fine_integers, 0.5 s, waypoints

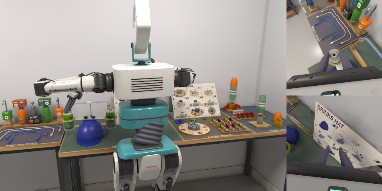R 549 -96 256, 36 21 -91, 51 -86 0, 42. L 400 459 196, 21 48 -85, 92 -39 0, 42. Base. Camera -1192 276 693, 94 -21 -26, -22 -97 -1
54856,-9591,25599,-28588,-7771,-6302,4152,39954,45918,19623,-23094,-15272,-6530,4226,0,0,0

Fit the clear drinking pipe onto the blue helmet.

54827,-9590,25572,-28589,-7770,-6298,4152,40811,45337,25178,-23656,-14909,-6384,3626,-6,8,-4
